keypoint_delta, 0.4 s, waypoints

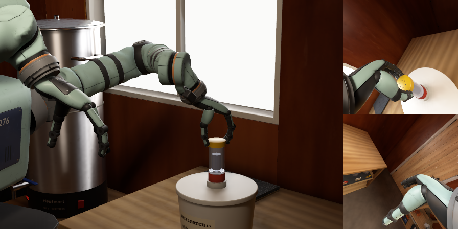R -155 253 835, 0 100 0, 92 0 -40, 81, tips 13 -10 103, 18 89 104, 3 90 105. L 103 366 1234, 3 100 -4, -93 1 -38, 39, tips 13 -11 104, 17 -62 106, 3 -63 105. Base. Camera 638, 0 24 97, 100 2 0

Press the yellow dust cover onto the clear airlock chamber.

R500500500500500499500500499 L501503499514499505487500494t501484498i500511497m500506498 B500500500
